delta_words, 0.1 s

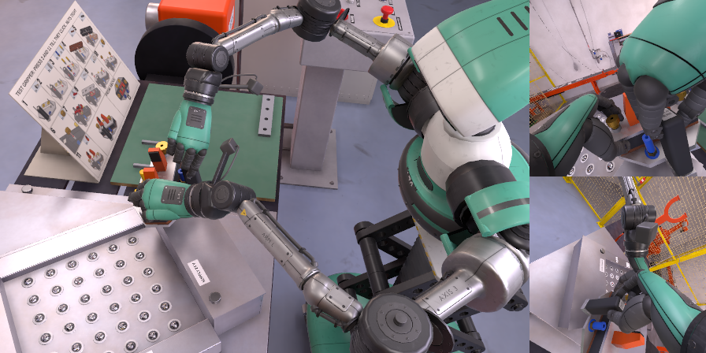R -98 716 686, -23 97 -3, 2 -3 -100, 10, tips 16 27 124, 17 59 127, 7 45 63, -10 43 56, -24 41 51. L -161 760 627, -30 87 39, 95 32 1, 36, tips 15 -15 124, 24 -64 123, 6 -66 124, -10 -43 56, -23 -41 51. Base. Camera 951, 5 73 68, 100 -7 0

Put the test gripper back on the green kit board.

R right 4 up 5 tipaway 0 close 10t504540481i508455471m499500499r500499500l501500500 L left 3 up 2 near 5 ccw 1 tipleft 1 close 15t505451483i498513496m500516493r499500500l501500500 B500500500
